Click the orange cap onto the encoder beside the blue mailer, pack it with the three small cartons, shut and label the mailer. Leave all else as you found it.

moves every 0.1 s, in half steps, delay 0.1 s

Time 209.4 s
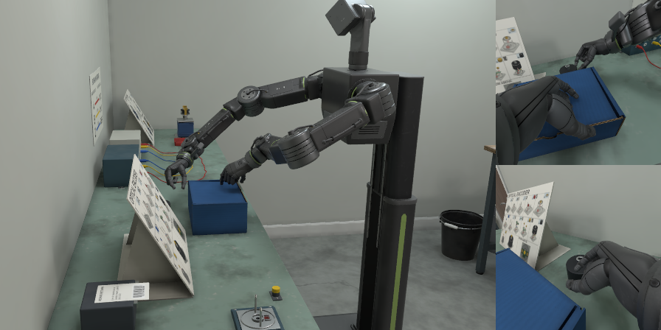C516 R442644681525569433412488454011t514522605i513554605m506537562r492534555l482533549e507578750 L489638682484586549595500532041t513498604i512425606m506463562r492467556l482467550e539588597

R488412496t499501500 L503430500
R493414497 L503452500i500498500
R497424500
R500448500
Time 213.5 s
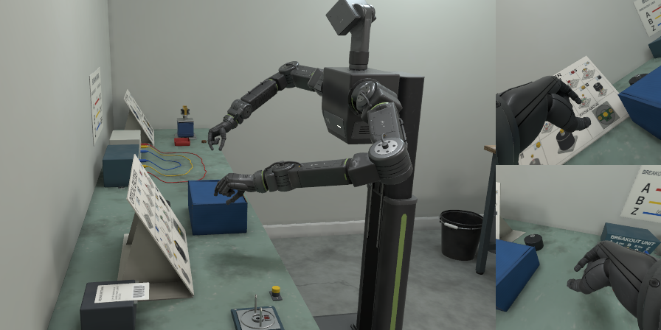C516 R473624744500583445400499498010t513523605i513554605m506537562r492534555l482533549e550557809 L485628603442578522581559502018t512482604i513439605m505463562r492466555l482467550e593587563

L498508357478510528500
L502510362480508524500
L505510375482504523500
L506506411487502516500
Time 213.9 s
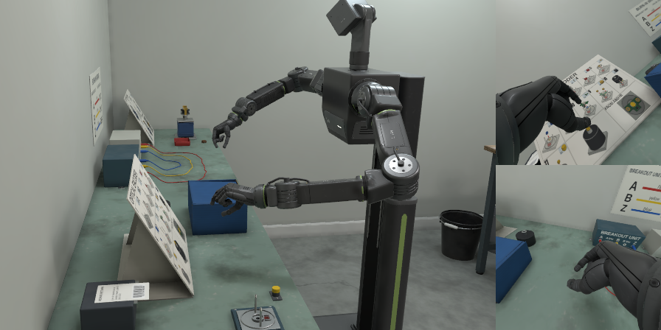C516 R476623751499585447400500502010t513523605i513554605m506537562r492534555l482533549e559562812 L484628581432572518571570489018t512482604i513439605m505463562r492466555l482467550e602599569

L505502451
hold
R503500500
hold
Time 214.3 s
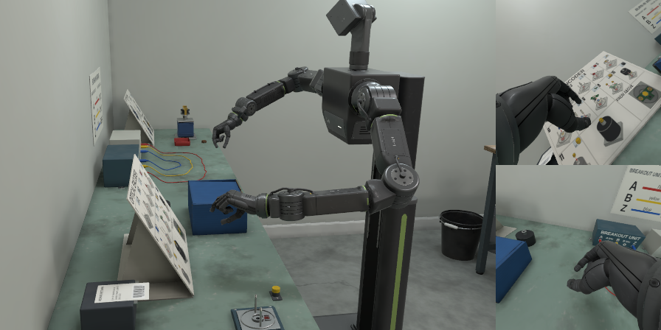C516 R476623751499585447400500502010t513523605i513554605m506537562r492534555l482533549e560562812 L484629573429568515567573486018t512482604i513439605m505463562r492466555l482467550e603607574

hold
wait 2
B502505500
B506514500
B510526500
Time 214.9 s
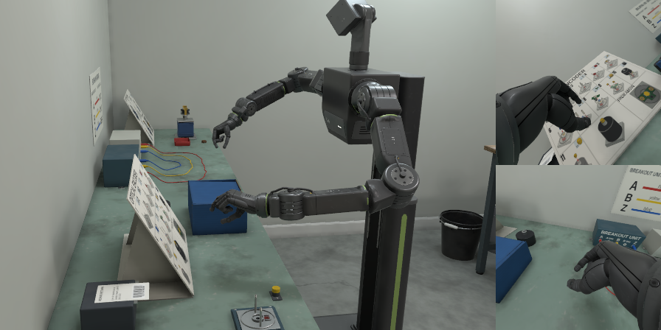C516 R476623750499585447400500502010t513523605i513554605m506537562r492534555l482533549e559562812 L484628572428568515567573485018t512482604i513439605m505463562r492466555l482467550e602607573

B515537500
B519546500
B522552500
B523557500
